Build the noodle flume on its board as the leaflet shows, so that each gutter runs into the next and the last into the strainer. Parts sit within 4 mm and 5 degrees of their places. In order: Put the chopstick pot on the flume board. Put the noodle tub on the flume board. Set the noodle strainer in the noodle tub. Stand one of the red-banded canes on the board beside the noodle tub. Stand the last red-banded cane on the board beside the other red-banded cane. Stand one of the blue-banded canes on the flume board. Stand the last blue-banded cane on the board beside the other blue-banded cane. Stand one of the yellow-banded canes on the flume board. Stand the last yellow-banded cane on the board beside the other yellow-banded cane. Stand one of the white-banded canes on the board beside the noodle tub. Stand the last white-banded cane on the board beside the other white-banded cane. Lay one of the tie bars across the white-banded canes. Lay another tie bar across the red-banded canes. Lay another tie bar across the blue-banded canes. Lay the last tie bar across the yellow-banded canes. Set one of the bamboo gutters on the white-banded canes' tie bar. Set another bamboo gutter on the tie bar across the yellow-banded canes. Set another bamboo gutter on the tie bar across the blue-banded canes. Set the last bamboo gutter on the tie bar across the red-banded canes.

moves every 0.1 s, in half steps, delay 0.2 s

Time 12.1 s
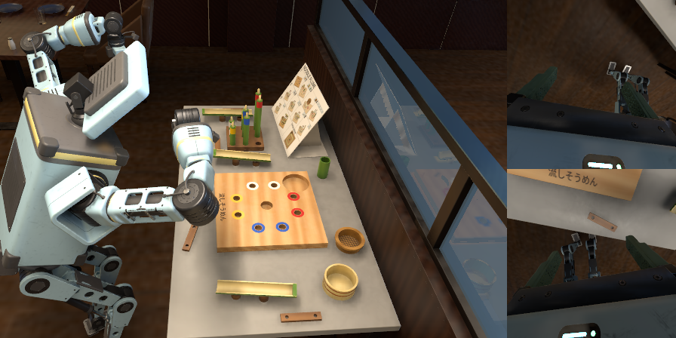C540 R466737520499600500548501412110e480694445 L378722662500600499549499413110e307687644

hold
R500492500e509518508 L500492500
R498476499501500498500e520542517 L498476499501500498500e497478498
R500460500e521544527 L498458499e495460497
R500452500e514532530 L498450499e496446495
R500454500e505520529 L500454500e499442494
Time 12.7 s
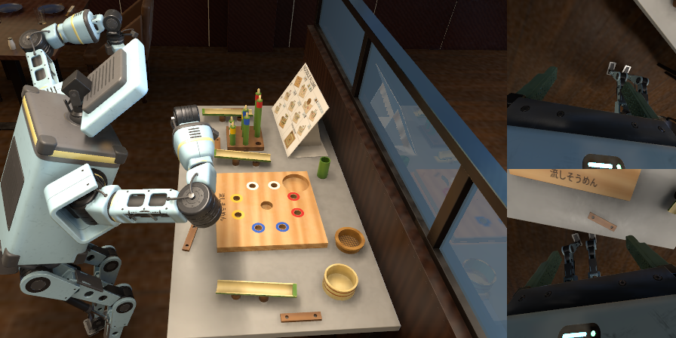C540 R466733519500600501548501413110e482698446 L378718662501600500549499413110e306685643

R500470500e501518524 L502470501e500450496
R502490501499500502500e499516516 L503490502499500502500e503472499
R502502501
hold
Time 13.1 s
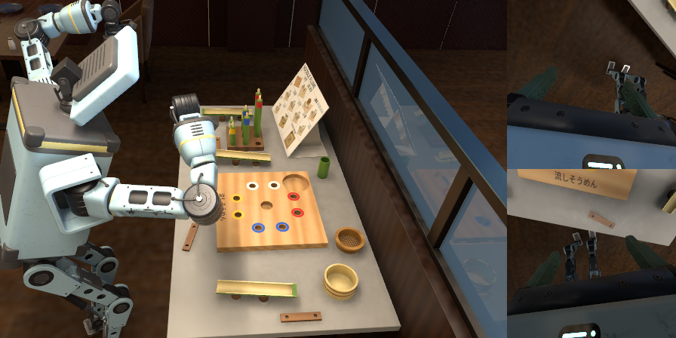C540 R466724519500600501548501412110e484703452 L378710662501600500549499413110e306674642

L500498500
hold
hold
hold
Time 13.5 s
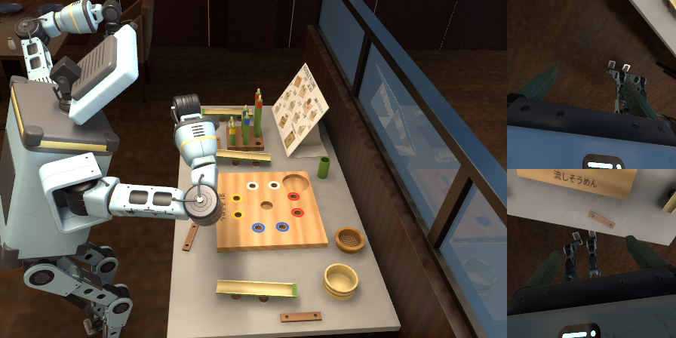C540 R466725519499600501548501412110e484704453 L378710662500600499549499413110e306673643

L497500501
L493502503498498499500
L492504505
L490508508497496498500e491508499
L487510509498496496500e487514499
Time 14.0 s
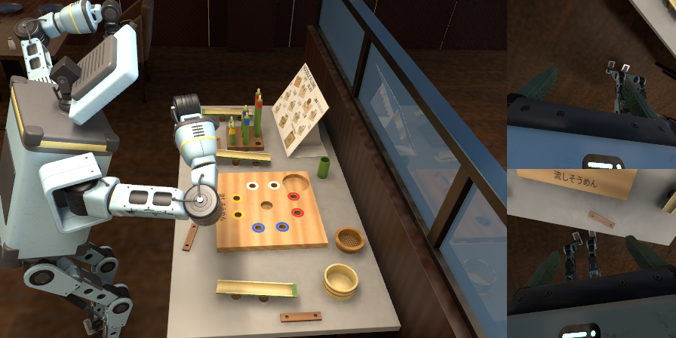C540 R466725519499600501548501412110e484704453 L378711663501600499549498413110e306674643

L485510509496496495500e483520501
L484514511495496497500e485522502
L483516513495494497500e485526502
L484522511493494496500e483534504
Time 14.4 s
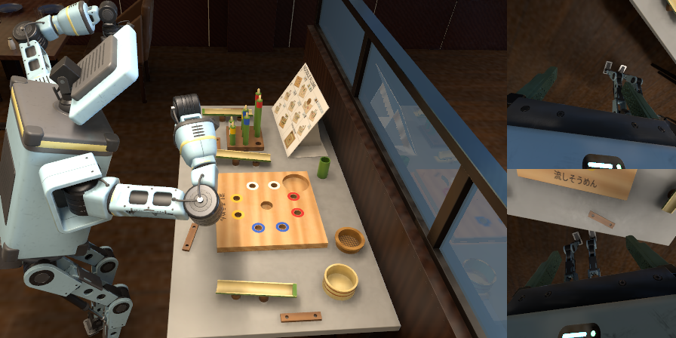C540 R466725520499600501548501412110e484704453 L375713665504600496552494415110e302678643

L486522510494496494500e483534504
L490526508493498493500e487536506
L494528506492498495500e489542507
L499530506492498495500e495542508
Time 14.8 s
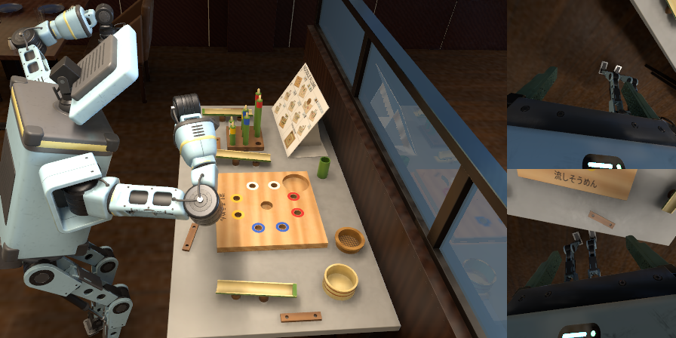C540 R466725520499600501548501412110e484704453 L372718667508599492554489417110e300683644

L502534504492500495500e501540510
L509532501492502495500e504546512
L514532500492504495500e510542514
L521532497492506495500e517540515
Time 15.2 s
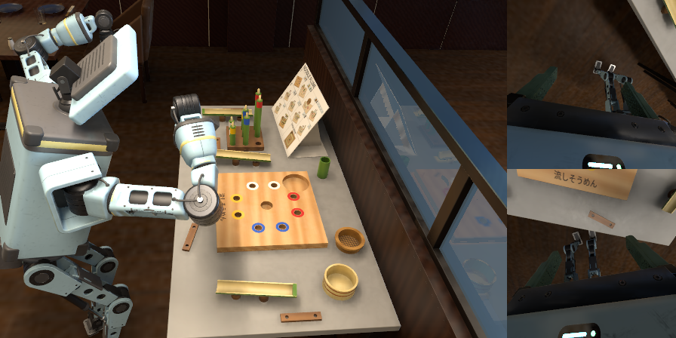C540 R466725520499600501548501412110e484704453 L373724668512598485553481418110e298692645

L528530494493506496500e520540517
L531526491495508497500e526536519
L537522490497510498500
L541520488497512498500
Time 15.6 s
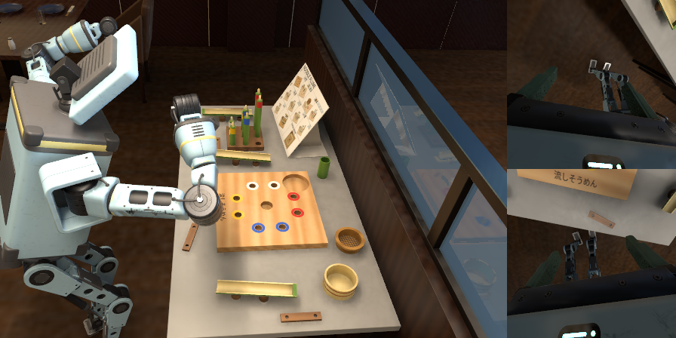C540 R466725520499600501548501412110e484704453 L378731666515597479549475416110e302701649

Re501500498 L543514487498514499500e539520517
L545510485500514500500e541508518
L548504483503516502500e546504517
R500502500 L548502483506516501500e549502516
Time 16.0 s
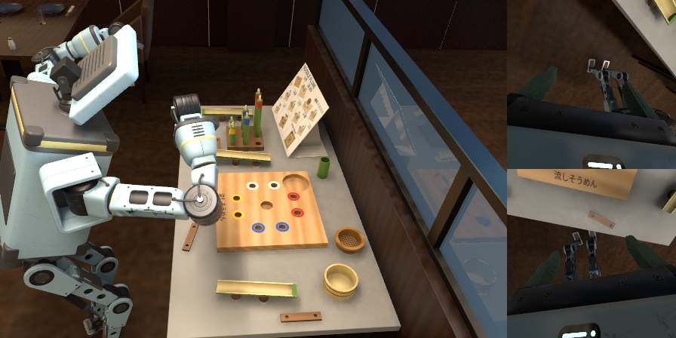C540 R466725520499600501548501412110e484704453 L388734663513596476540473412110e311708653

L545498485506514501500e544498513
L542492486506512501500e545494511
L539488487508512503500e541486509
L535488489510512504500e538480507
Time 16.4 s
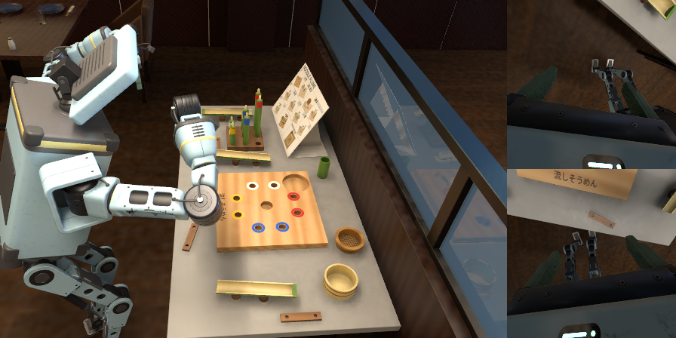C540 R466725520499600501548501412110e484704453 L397734660509597479531477408110e319708655

L532486490511512505500e536478506
L529484492512510503500e533478504
L525484494511508502500e527478503
L520484494510508504500e525476501
